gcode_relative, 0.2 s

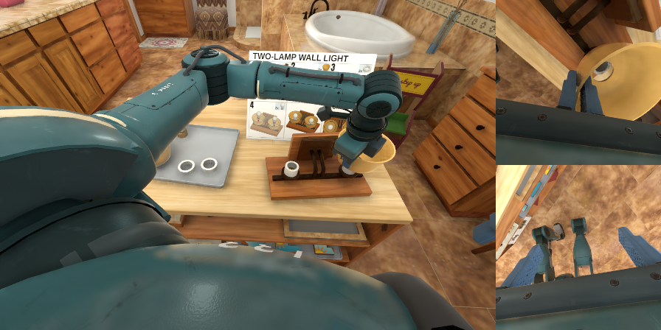R 340 -181 284, 0 0 -100, 0 -100 0, 110. L 517 50 141, 25 -5 -97, 94 -23 26, 8. Base. Head 38 49. Camera 91 48 515, 52 40 -75, 61 -79 0

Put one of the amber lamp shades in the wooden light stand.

T2 G91 G1 X1.8 Y0.9 Z-2.0 A0.0 B0.0 C0.0 S0.1
